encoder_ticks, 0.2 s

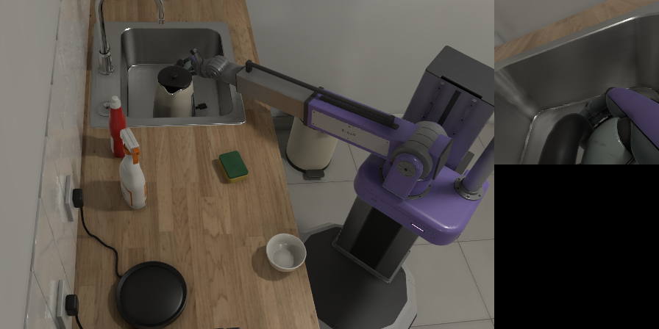R joints 90 79 249 -12 -27 94, 68 -907 851, 52 -63 -57, -84 -48 -24, 45, tips 15 17 122, 21 77 123, 4 78 123, -12 85 119, -28 84 106. Torso joints 617. Camera 1216 102 2245, -55 -30 -78, -60 79 11
3067,2950,249,1910,1744,3120,45,15,17,122,21,77,123,4,78,123,-12,85,119,-28,84,106,617

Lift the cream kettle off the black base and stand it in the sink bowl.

3070,2951,245,1916,1743,3114,53,15,12,121,21,83,123,4,84,123,-12,89,119,-28,87,105,617
